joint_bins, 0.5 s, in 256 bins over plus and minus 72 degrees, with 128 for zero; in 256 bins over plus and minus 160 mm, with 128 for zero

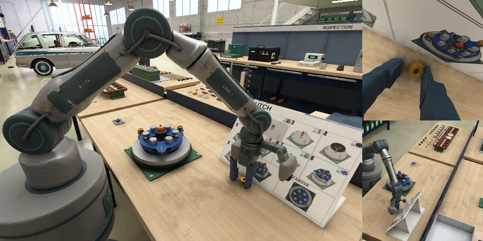R joints 15 48 86 -3 44 141, 642 -176 13, 2 -5 -100, 44 -90 5, 39. Torso joints 129. Base. Camera 269 -588 494, 28 86 -42, 95 -31 -1

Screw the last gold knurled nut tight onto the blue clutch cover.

128 128 128 128 128 128 0 128 128 128 128
